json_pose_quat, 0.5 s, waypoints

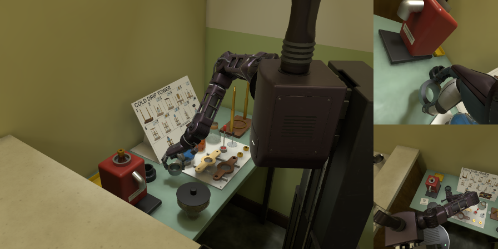R 360 -330 88, -1 0 -100, 100 -9 -1, 53, tips 12 5 105, 20 70 105, 6 71 105, -9 36 47, -18 35 43. Base. Camera 241 658 860, 6 -86 -50, -100 -7 0
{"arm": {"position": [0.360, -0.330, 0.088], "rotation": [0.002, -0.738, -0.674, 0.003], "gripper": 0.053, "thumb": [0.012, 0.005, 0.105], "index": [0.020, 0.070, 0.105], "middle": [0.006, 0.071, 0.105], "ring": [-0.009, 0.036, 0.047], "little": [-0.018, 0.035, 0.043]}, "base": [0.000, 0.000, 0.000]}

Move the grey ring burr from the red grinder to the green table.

{"arm": {"position": [0.360, -0.330, 0.029], "rotation": [0.001, -0.746, -0.665, 0.003], "gripper": 0.038, "thumb": [0.014, 0.029, 0.102], "index": [0.019, 0.059, 0.104], "middle": [0.006, 0.058, 0.102], "ring": [-0.009, 0.036, 0.046], "little": [-0.018, 0.034, 0.043]}}
